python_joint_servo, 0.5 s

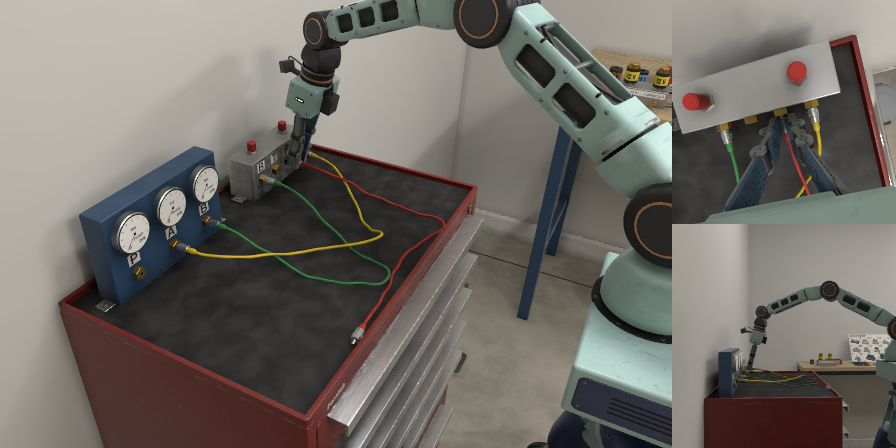R joints 20 54 4 57 2 55 -19, 716 -202 57, 25 1 -97, -1 -100 -1, 13. Torso joints 426. Base. Camera 100 759 646, 40 -73 -55, -88 -48 0
arm.servo_j([0.352, 0.948, 0.068, 1.000, 0.036, 0.956, -0.326])
arm.gripper.move(0.013)
torso.move(0.426)
base.move(0.000, 0.000, 0.000)

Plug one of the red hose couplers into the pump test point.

arm.servo_j([0.353, 0.943, 0.069, 1.006, 0.037, 0.953, -0.327])
arm.gripper.move(0.032)
